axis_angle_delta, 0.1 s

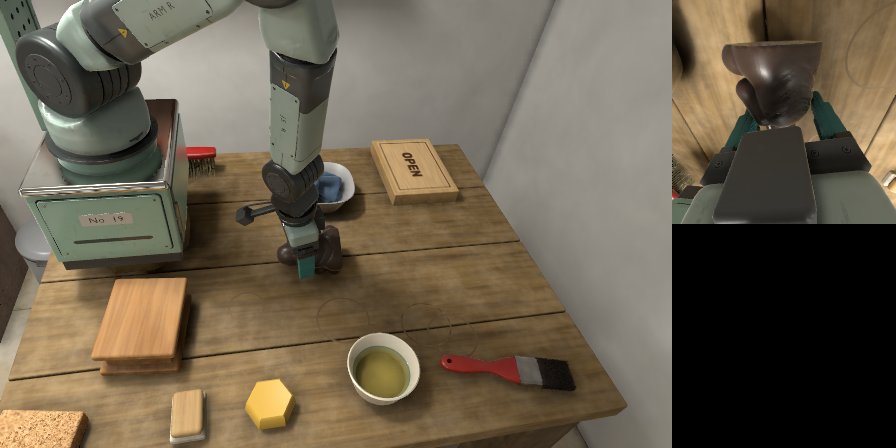R 307 -124 42, 9 10 -99, 16 -98 -8, 73. Camera 211 -693 692, 19 69 -70, 98 -19 9

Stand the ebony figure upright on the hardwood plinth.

position: 1.0 0.1 1.1; rotation: 0.03 1.00 0.00 8.9; gripper: 6.6
